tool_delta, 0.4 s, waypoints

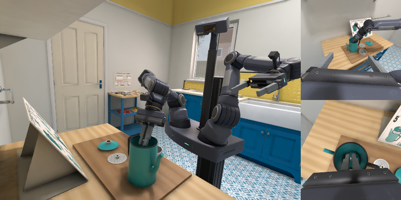R -12 253 507, -23 84 -49, -91 0 42, 8. L 365 50 555, -89 43 -19, -19 5 98, 110. Base. Camera 409, 1 18 98, 100 -5 0

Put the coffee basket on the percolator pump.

R501501498500500500516 L500500500 B500500500
